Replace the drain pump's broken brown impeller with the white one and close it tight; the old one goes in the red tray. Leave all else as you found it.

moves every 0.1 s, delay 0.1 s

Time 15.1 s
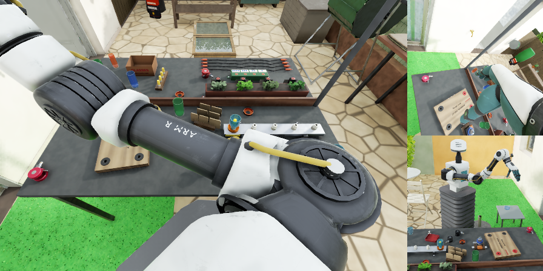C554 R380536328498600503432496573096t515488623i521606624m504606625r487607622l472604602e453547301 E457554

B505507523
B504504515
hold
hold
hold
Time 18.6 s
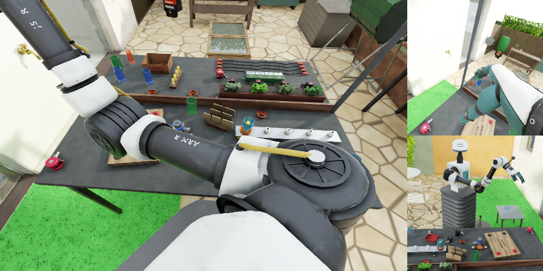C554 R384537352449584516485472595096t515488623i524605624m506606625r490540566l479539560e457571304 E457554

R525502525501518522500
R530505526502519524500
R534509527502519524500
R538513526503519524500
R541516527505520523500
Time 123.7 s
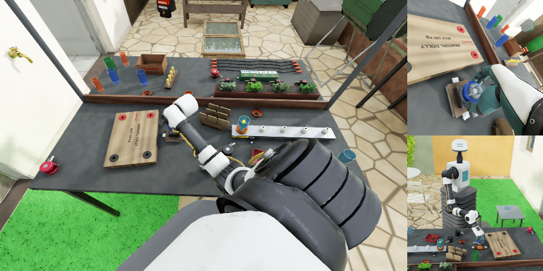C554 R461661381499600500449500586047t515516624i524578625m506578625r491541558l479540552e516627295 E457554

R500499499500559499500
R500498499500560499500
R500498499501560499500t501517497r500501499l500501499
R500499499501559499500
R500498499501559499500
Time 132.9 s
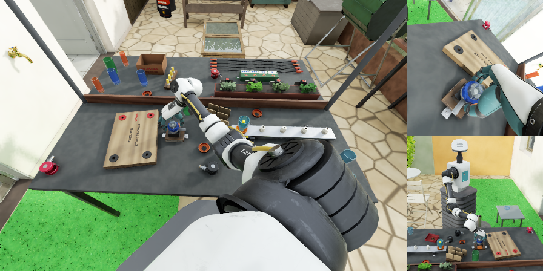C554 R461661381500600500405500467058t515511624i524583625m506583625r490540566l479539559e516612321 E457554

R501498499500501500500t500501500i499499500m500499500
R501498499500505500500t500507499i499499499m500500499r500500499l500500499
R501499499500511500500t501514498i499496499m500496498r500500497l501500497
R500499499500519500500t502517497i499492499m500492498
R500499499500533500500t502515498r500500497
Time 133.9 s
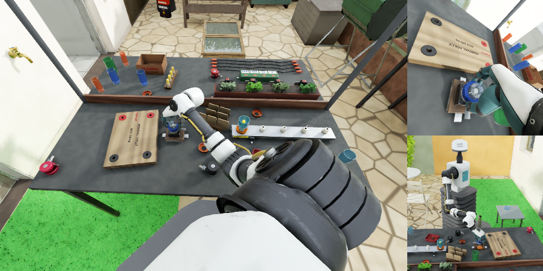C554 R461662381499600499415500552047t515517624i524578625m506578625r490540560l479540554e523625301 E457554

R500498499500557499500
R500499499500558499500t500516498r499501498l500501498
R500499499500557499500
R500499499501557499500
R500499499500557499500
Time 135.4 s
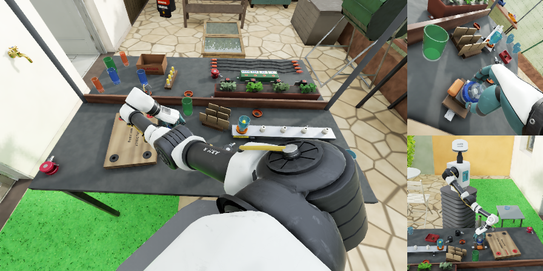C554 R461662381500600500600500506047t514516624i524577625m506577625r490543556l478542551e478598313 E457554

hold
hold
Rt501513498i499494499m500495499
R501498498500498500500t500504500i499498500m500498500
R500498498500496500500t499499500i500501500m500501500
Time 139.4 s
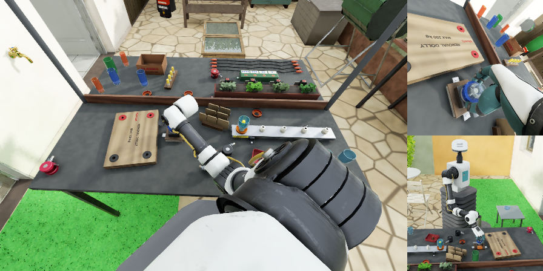C554 R461662381499600500448500586047t515516624i524578625m506578625r490540558l479539553e516627295 E457554

R500499498500558499500
R500499499500557499500r499501499l500501499
R500499499500557499500
R500499499500557499500
R500499499500557499500r500502499l500501499
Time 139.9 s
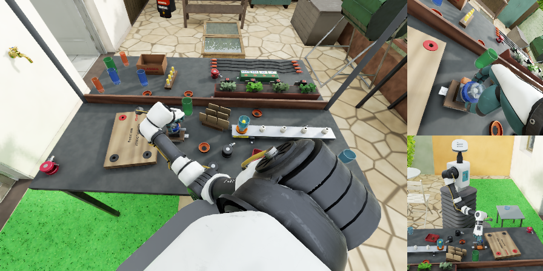C554 R461662382499600500541500591047t515515624i523577625m506577625r490541557l478540552e497623293 E457554

R500499499500557499500
R500499499500555499500
R500499498500552500500
R500498498500545500500
R500499499500536500500
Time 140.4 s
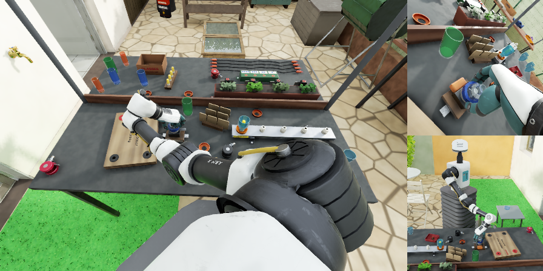C554 R461662381500600500597500525047t515515624i523577625m506577625r490543556l478541551e481605308 E457554

R501499498500522500500
R501498498500511500500
hold
hold
Rm500492499l500501500
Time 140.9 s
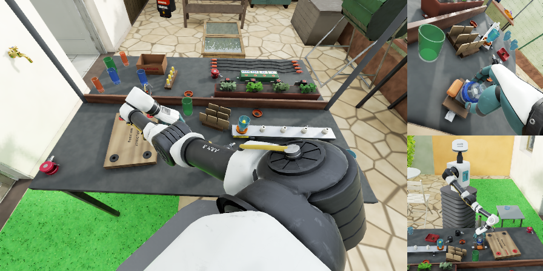C554 R461662381500600500600500505047t515515624i523577625m506577625r490543556l478541551e478597313 E457554

R500499498500499500500t501508499i500496499m500496499
R500499499500498500500t500499500i500501500m500501500l500499500
R500498499500495500500t500498500i500503500m500502500l500499500
R500498499500492501500t500496500i500504500m500504500
R500498498500485500500t500494500i500507500m500508500r500498502l501500501
R500498498500476500500r500499504l501499503
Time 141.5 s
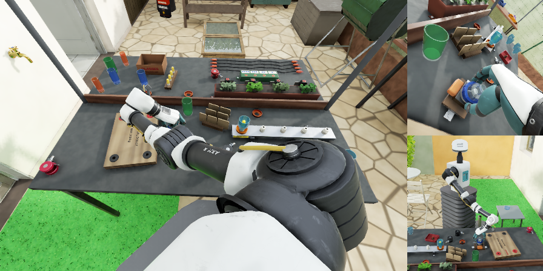C554 R461662381500600500599500516056t515511624i524582625m506581625r490543556l478541551e480602311 E457554

R500498498500464500500t500497500m500504500r500498507l501498506
R500498498501454501500i500501500
R500499498501448500500r500500504
R501498498501445500500r500500502l500500502
R500498499500445500500t500501500r500500502
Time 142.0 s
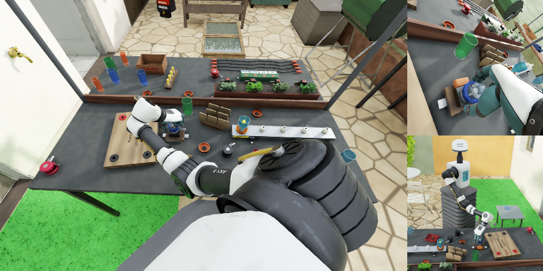C554 R461662381500600500560500580063t515508624i524585625m506585625r490541563l478539557e492620295 E457554

R500498499500444500500l501500502
R500498500501445500500r500500502
R501498499501444500500r500499501
R500498499500445500500r500499501l500500501
R500498499500444500500
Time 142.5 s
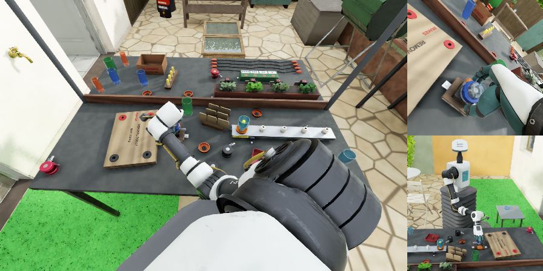C554 R461662381501600500470500596062t515508624i524585625m506585625r490540566l479539559e511628292 E457554

R499498499500444501500
R500498499500444501500
R500498499499445501500
R500498500499444500500
R499497500499444500500
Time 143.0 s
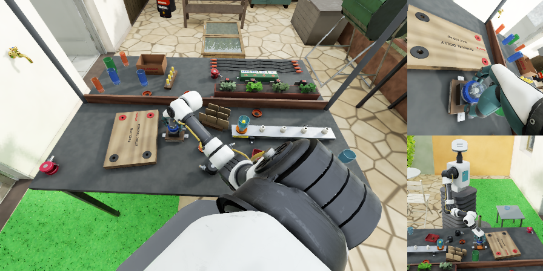C554 R461662381501600501405500532062t515508624i524585625m506585625r490540566l479539560e524622307 E457554

R499497499499446501500
R499497499499454501500
R500497499499466501500t500505500i500495500m500495500
R500497498499482500500t500513500i500488500m500488500
Ri500488500m500488500
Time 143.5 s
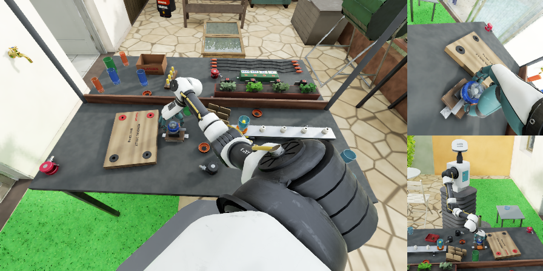C554 R461662381500600500406500466053t515513624i524581625m506581625r490540566l479539560e516612320 E457554

R501498498500501500500t500502500i500499500m500499500
R501499499500504500500t501507499i500500499m500499499r500500499l500501499
R501499499500510500500t501514498i499496499m500496498r500500497l501500497
R500498499500519500500t502516498i499493499m500493498
R500499498500534499500m500492498r500500497l501500497
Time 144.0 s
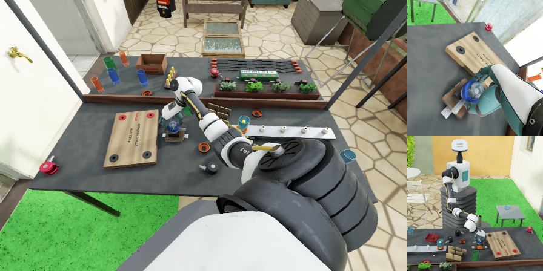C554 R461662381500600500402500478048t515516624i524579625m506579625r490540564l479539557e519614318 E457554

R500499498500547499500t502517497i499490499m500490498r500500497l501500497
R499499498500554500500
R500499499500556500500r500500497l500500498
R500499499501557500500r500500497l500500498
R500499499501557500500
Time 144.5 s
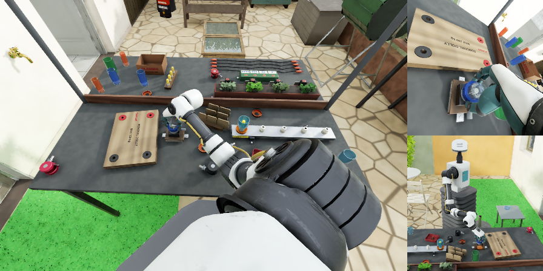C554 R461662381500600499420500560047t515517624i524578625m507579625r490540560l479539554e522625301 E457554

R500499499501557500500r500501498l500501498
R500499499500557499500
R500499499500557499500
R500499499500557499500r499501499l500501499
R500499499500557499500
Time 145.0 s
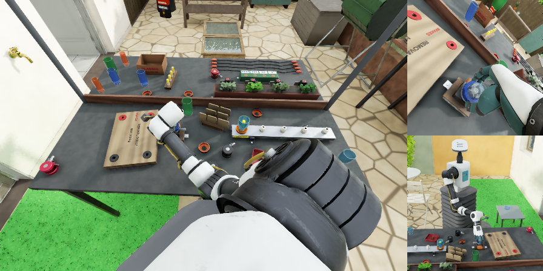C554 R461662381499600499504501600047t515516624i524578625m507578625r490541558l479540552e504626291 E457554

R500499499500557499500
R500499499500557499500r500501499l500501499
R500499499500557499500
R501499499500555499500
R501499499500552499500r500502499
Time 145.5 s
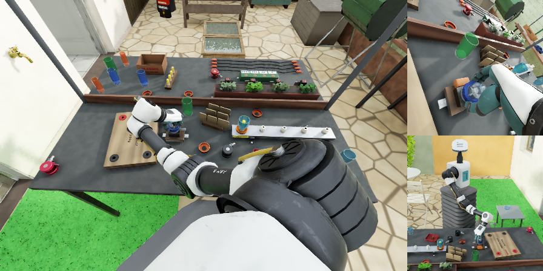C554 R461662381500600500584500554047t515516624i524578625m507578625r490542556l478542551e486613302 E457554

R501498499500544500500
R501499499500535500500
R501499498500523500500
R501498498
hold
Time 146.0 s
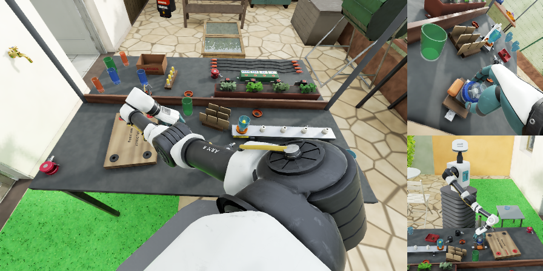C554 R461662381500600500600500505047t515516624i524577625m507578625r490543556l478542551e478597314 E457554

hold
Rt501513498i500495499m500494499
R501498498500498500500t500504500i500498500m500498500
R501498498500495500500t500499500i500501500m500501500
R500499498500492500500t500497500i500504500m500504500
R500499499500484500500t499495500i500506500m500506500
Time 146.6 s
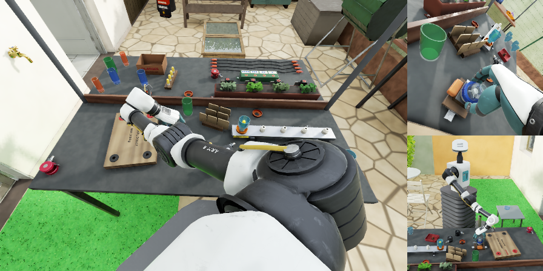C554 R461662381500600500600500509050t516513624i524578625m507578625r490543556l478542551e479600312 E457554

R500498498500475500500t499494500i500507500m500506500r500499502l500499501
R500498498501463500500r500498506l501498505
R500498498501453500500t500498500i500502500r500498504l500498504
R500498498501446500500r500498507l501499506
R500498499500443500500
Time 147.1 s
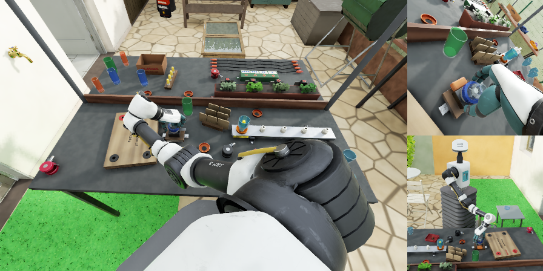C554 R461663381500600500579500562062t515508624i524585625m507585625r490541560l478540555e490617298 E457554

R500498499500441500500r500499505l501500504
R500498499500441500500l500500502
R501498499501441500500
R500498499501441501500
R500498499500441501500l500500501
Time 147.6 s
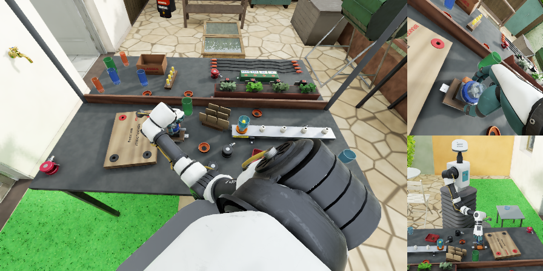C554 R461663381501600500491500600062t515508624i524585625m507585625r490540566l479539559e509627291 E457554

R499498499500441501500
R499498500500441501500
R499498499499441501500
R500497499499441500500
R500497499499442500500
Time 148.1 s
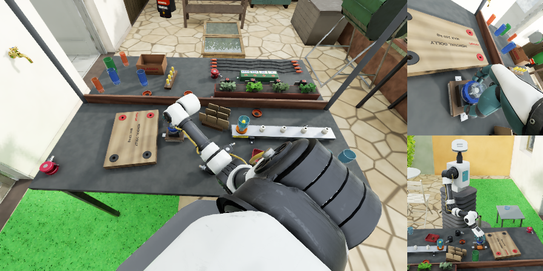C554 R461663381500600500412500547062t515508624i524585625m507585625r490540566l478539560e524623306 E457554

R499497500499450501500
R499497500499462501500t500504500i500496500m500497500
R500497499499479501500t500512500i500488500m500488500
Rt500512500i500488500
R501498498499500500500t500511500i500488500m500488500
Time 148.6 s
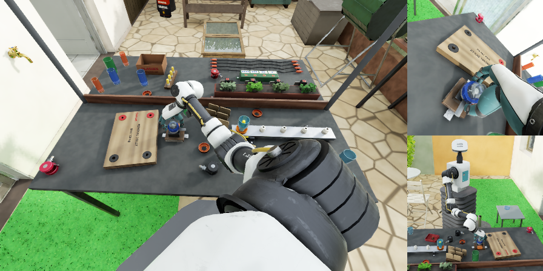C554 R461662381500600500401500485050t515514625i524579625m507579625r490540566l478539560e520615317 E457554

R501498498500504500500t501508499i499496499m500497499l501500499
R501499498500510500500t502521496i498491498m499491497r500500497l500500497
R501499498500517499500t504534491i498485497m499486495l501500497
R500499499500531499500i498484497m499484495r500500497
R500499498500544500500t504534490i498480496m500481494r500500497l501501498
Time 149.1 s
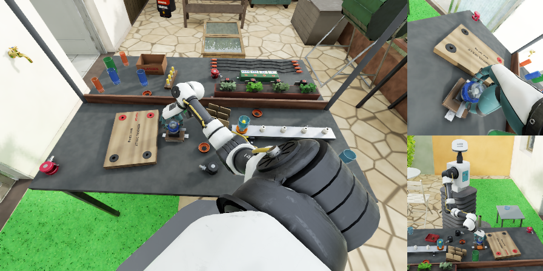C554 R461662381500600500400500501046t514517624i524578625m506578625r490540563l479539557e523619313 E457554

R500499498500552500500r500500497l500500498
R500499498500555500500l500500498
R500499498500555500500r500500497l500500498
R500499498501555499500
R500499499500555499500r500501497l500501498
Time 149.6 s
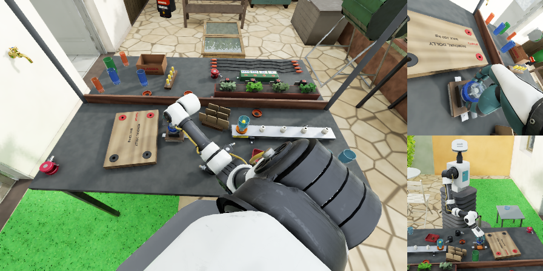C554 R461662381499600499437500577046t514517624i524577625m506577625r490540560l479540554e517627295 E457554

R500498499500556499500
R500499499500556499500
R500499499501555499500t504534490r499501499l500501498
R500498499501551499500
R500498499500547499500
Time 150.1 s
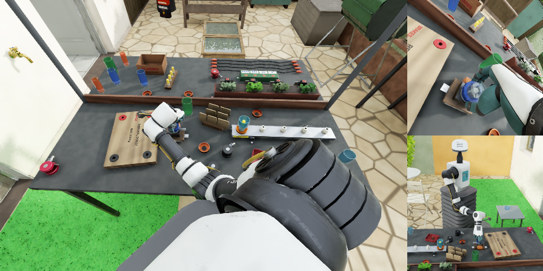C554 R461663381499600500525500597046t515516624i524577625m507577625r490541557l478541552e499624292 E457554

R500498499500542499500r500502499
R500498499500537500500
R500498499500530500500
R500498498500525500500
R500498498500521500500
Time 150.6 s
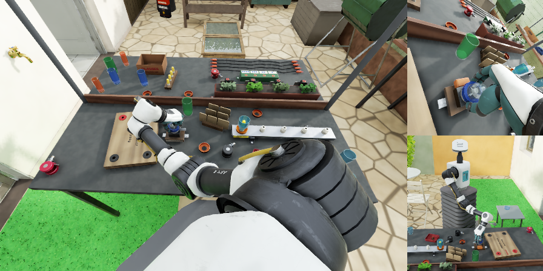C554 R461663381500600500577500564046t512516624i524576625m507577625r490543556l478542551e488615300 E457554

R501498498500517500500t508535490
R501498498500511500500
Rt512536490i497483496
hold
hold
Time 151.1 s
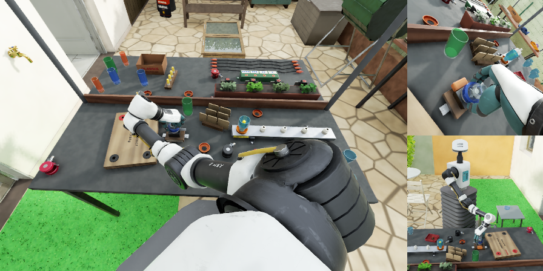C554 R461663381500600500588500547046t510516624i525575625m508577625r490543556l478542551e485612303 E457554

R501498497500503500500
R501498497500506500500t512536489
R501498497500511500500
R501498497500514500500
R501498497500513500500t513536489
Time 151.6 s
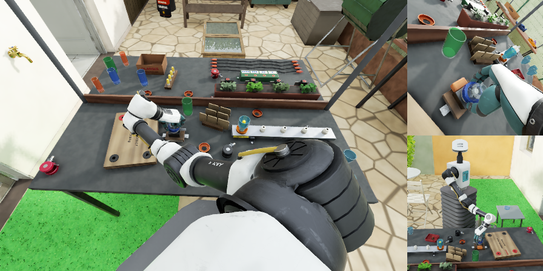C554 R461663381500600501592500540046t511516624i525575625m508577625r490543556l478542551e484609305 E457554

R501498497499510500500
R501498497t515536490i496483496m497481494
hold
R501498497500502500500
hold
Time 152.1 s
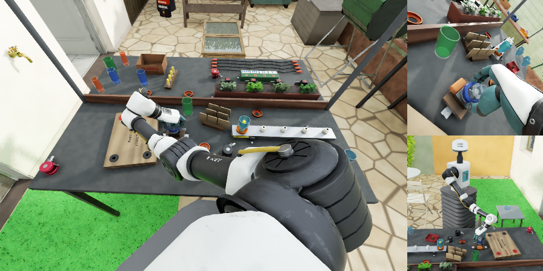C554 R461662381500600500595500531045t512516624i525575625m506577625r490543556l478542551e482607307 E457554

Rt515536489
Rt508519497i498491499m500490498
Rt499500500i500499500m501500500
Rt500498500i500502500m500502500
Rt500496500i499504500m500504500
Rt502490500i499510500m499510500r500499502l500499501
Rt503489500i499513500r500500504l501497503
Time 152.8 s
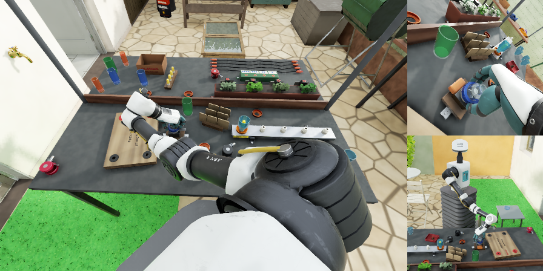C554 R461662381500600500596500530052t512512624i525578626m506580625r490543556l478542551e482607307 E457554

Rt503494500i499508500m500506500r500499504l501498505
Rt502500500r500498506
Ri499499500r500498505l500500502
Rr500499504l500501503
hold
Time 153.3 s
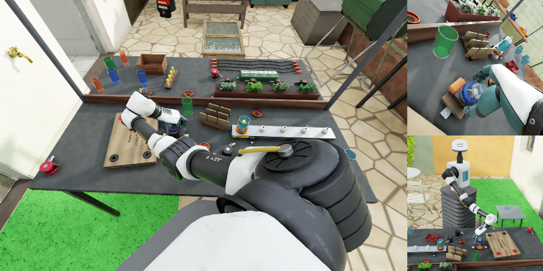C554 R461663381500600500596500529067t515506624i524588626m506587626r490540563l479539556e482606307 E457554

Rr500500502l500500503
hold
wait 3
R499499499
hold
hold
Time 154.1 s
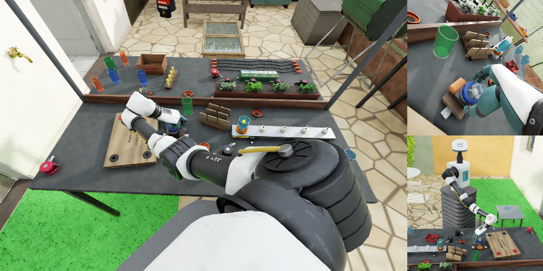C554 R461663381500600500596500529067t515506624i524588626m506587626r490540566l478539559e482606308 E457554

hold
R501490499500498500500
R501481499500495500500
R500472498500491500500
R500468497501489500500
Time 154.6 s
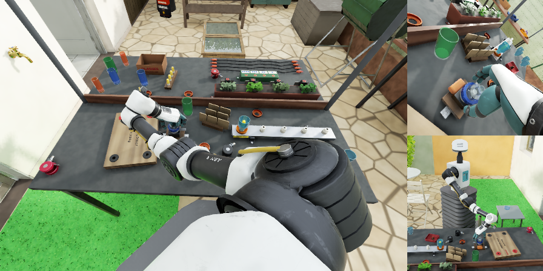C554 R461658382500600500594500533067t515506624i524588626m506588626r490540566l478539559e483608306 E457554

R501466496503487500500
R503467493506486501500
R504472490508485502500
R506476488510485503500
R507479487511484504500
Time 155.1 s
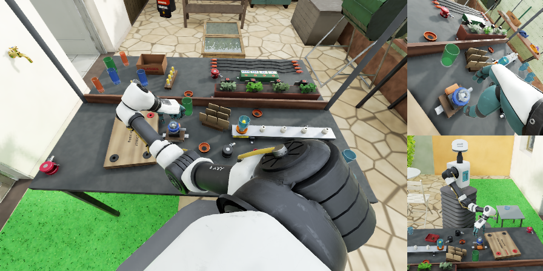C554 R462644379497600508584498554067t515506624i524588626m506587626r490540566l478539559e488617296 E457554

R507480487511485504500
R506482489510486504500
R505484491509489504500
R503490494506493502500
hold
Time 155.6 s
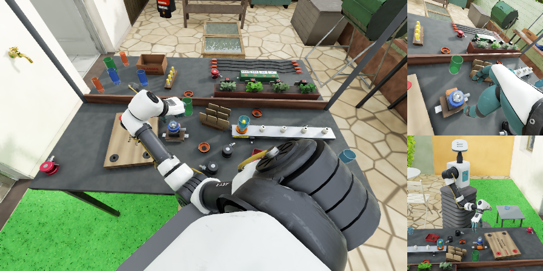C554 R464635375487596523570493571067t515506624i524588626m506588626r490540566l478539559e494624285 E457554

hold
hold
hold
hold
hold
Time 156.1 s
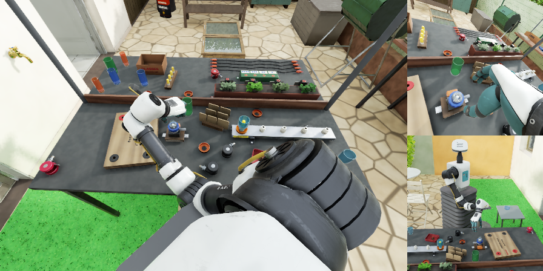C554 R465635375487596524569492572067t515506624i524588626m506588626r490540566l478539559e494624284 E457554

hold
hold
hold
hold
hold
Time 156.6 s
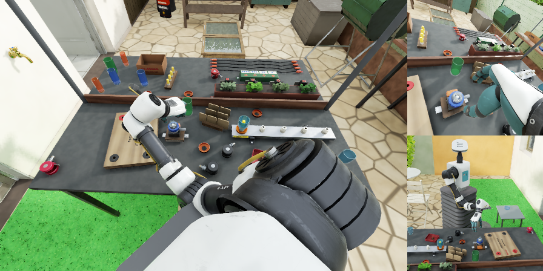C554 R465635375487596524569492572067t515506624i524588626m506587626r490540566l478539559e494624284 E457554

done
